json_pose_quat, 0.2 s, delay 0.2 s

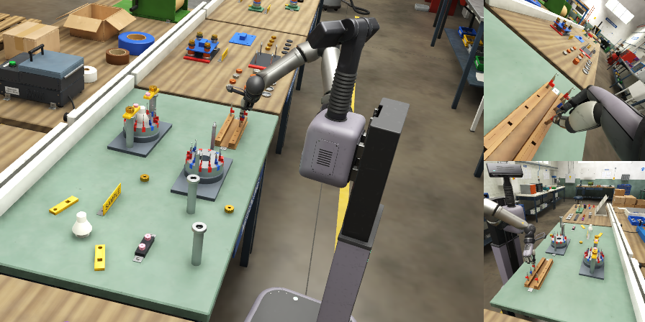R 460 -302 87, 22 4 -97, 18 -98 0, 0, tips 12 32 104, 14 45 106, 6 37 61, -9 34 54. Base. Camera -157 1504 1000, 27 -82 -51, -92 -37 11
{"arm": {"position": [0.460, -0.302, 0.087], "rotation": [0.012, -0.989, -0.092, -0.112], "gripper": 0.000, "thumb": [0.012, 0.032, 0.104], "index": [0.014, 0.045, 0.106], "middle": [0.006, 0.037, 0.061], "ring": [-0.009, 0.034, 0.054]}, "base": [0.000, 0.000, 0.000]}

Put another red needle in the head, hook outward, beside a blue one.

{"arm": {"position": [0.473, -0.258, 0.124], "rotation": [0.024, -0.963, -0.244, -0.112], "thumb": [0.012, 0.033, 0.104], "index": [0.014, 0.043, 0.106], "ring": [-0.009, 0.034, 0.055]}}
